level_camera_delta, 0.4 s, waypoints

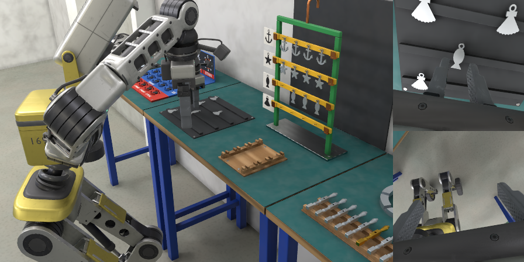R -45 411 889, 0 100 0, 4 0 -100, 110. L -48 697 1573, 0 100 0, 48 0 -88, 28. Base. Camera 1530, -2 46 89, 100 5 0

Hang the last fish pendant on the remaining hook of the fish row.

L500530500 B500500500
